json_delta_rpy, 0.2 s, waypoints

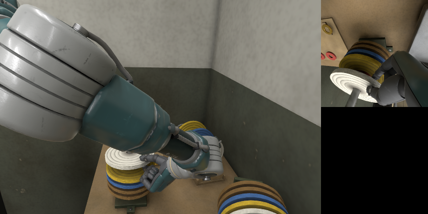R 350 -278 170, -31 95 -6, 2 -6 -100, 0, tips 15 36 124, 16 57 125, 6 45 63, -10 43 56, -22 42 50. Base. Camera 135 -718 527, 48 80 -36, 86 -50 4

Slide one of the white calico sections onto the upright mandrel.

{"arm": {"position": {"x": -0.2, "y": 0.7, "z": -11.0}, "rotation": {"roll": -0.9, "pitch": -0.6, "yaw": 0.0}, "thumb": {"thumb_x": 1.5, "thumb_y": 23.8, "thumb_z": -9.9}, "index": {"index_x": 4.3, "index_y": -23.5, "index_z": -10.9}, "middle": {"middle_x": 0.0, "middle_y": 0.1, "middle_z": 0.0}, "ring": {"ring_x": -0.2, "ring_y": 0.3, "ring_z": -0.1}, "little": {"little_x": 0.4, "little_y": 0.0, "little_z": -0.1}}}
